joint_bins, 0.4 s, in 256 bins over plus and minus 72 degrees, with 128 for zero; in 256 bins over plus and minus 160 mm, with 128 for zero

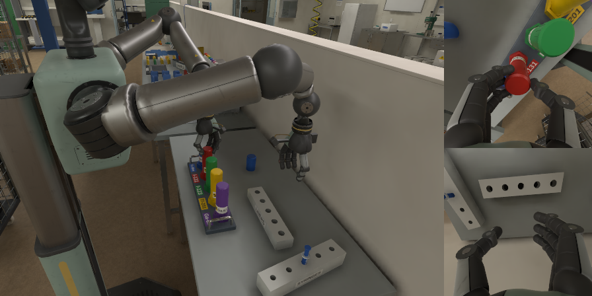R joints 112 25 -123 80 -71 23 63, 619 -203 220, 0 0 -100, 17 98 0, 55, tips 0 -37 145, 23 35 146, 0 35 147, -23 35 147. L joints 119 24 -130 121 -54 8 -159, 441 131 161, 1 1 -100, -94 -34 -1, 39, tips 0 28 144, 23 -15 147, 0 -29 146, -23 -17 146. Torso joints 828. Base. Camera 84 -775 721, 37 79 -49, 91 -41 2

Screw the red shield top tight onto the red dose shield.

128 128 128 128 128 128 128 110 128 128 128 128 128 128 128 128 128 128 128 128 127 129 129 127 127 128 136 88 128 133 129 128 124 128 128 123 129 128 124 128 128 128 128 128
